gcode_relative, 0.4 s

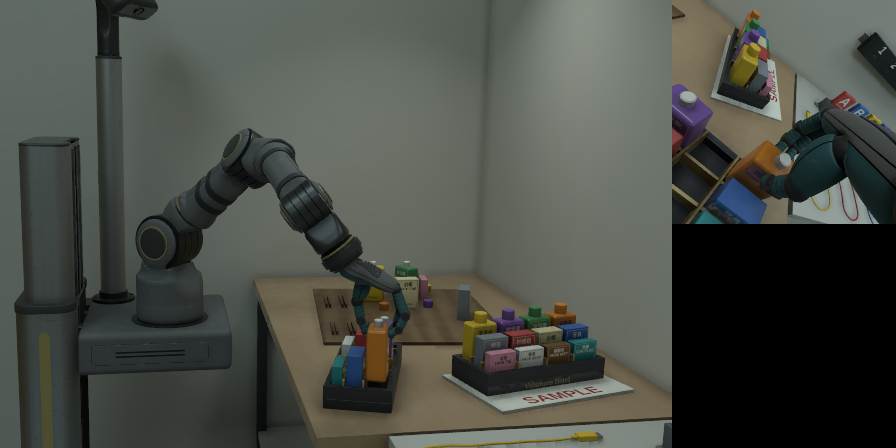R 371 -452 120, 4 7 -100, 94 -33 2, 27, tips 12 20 104, 17 59 105, 3 59 105. Base. Camera 70 -1605 470, 19 97 -16, 98 -19 2

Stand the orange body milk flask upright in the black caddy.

G91 G1 X-0.1 Y-0.1 Z-5.8 A0.0 B0.0 C0.0 S11.9
